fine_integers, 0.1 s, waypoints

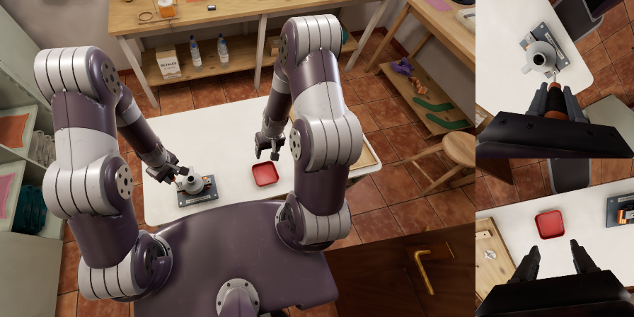R 364 -217 226, -1 0 -100, 0 100 0, 60. L 352 153 222, 3 0 -100, -69 72 -2, 30. Base. Head -13 63. Camera 2 -17 956, 44 -10 -89, -23 -97 0
36367,-21695,22551,52,-31353,-62,5991,35242,15289,22247,-11613,28912,-91,2987,0,0,0,-2351,10978

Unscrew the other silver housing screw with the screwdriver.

36426,-21683,22536,-98,-31343,-95,5991,35374,15258,21682,-18815,25017,-52,0,0,1,1,-2395,10898
